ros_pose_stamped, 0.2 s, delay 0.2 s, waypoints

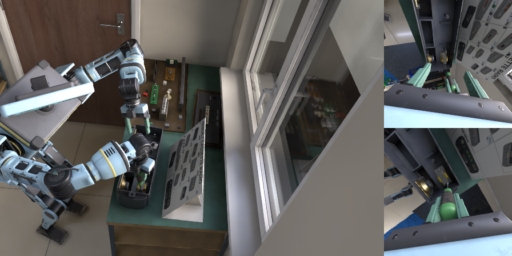R 593 -34 216, 4 -1 -100, 100 -6 4, 29. L 498 135 289, 37 -30 -88, 93 11 36, 80. Base. Camera 943 -758 1461, -15 65 -75, 92 36 13
right_pose: {position: {x: 0.5929, y: -0.0336, z: 0.2163}, orientation: {x: 0.727, y: 0.686, z: 0.009, w: 0.018}}
right_gripper: {position: 0.0292}
left_pose: {position: {x: 0.4982, y: 0.1350, z: 0.2892}, orientation: {x: 0.668, y: 0.702, z: 0.020, w: 0.246}}
left_gripper: {position: 0.0803}
base: {forward: 0.0000, left: 0.0000, turn_left: 0.000}

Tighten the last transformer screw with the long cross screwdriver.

right_pose: {position: {x: 0.5930, y: -0.0330, z: 0.2104}, orientation: {x: 0.963, y: 0.268, z: 0.008, w: 0.016}}
right_gripper: {position: 0.0000}
left_pose: {position: {x: 0.4994, y: 0.1355, z: 0.2885}, orientation: {x: 0.668, y: 0.702, z: 0.014, w: 0.247}}
base: {forward: -0.0001, left: 0.0002, turn_left: 0.000}
